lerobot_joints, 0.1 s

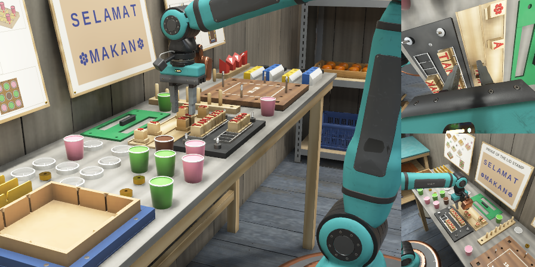R joints 8 -11 120 0 72 86, 519 -65 80, 0 -1 -100, 100 -6 0, 39. Camera -34 1165 455, 36 -88 -31, -93 -38 -1
{"j1.pos": 7.9, "j2.pos": -11.5, "j3.pos": 119.5, "j4.pos": -0.4, "j5.pos": 71.9, "j6.pos": 85.8, "grip.pos": 36}

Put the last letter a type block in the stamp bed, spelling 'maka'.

{"j1.pos": 5.6, "j2.pos": -6.2, "j3.pos": 115.4, "j4.pos": -0.1, "j5.pos": 70.5, "j6.pos": 88.0, "grip.pos": 36}
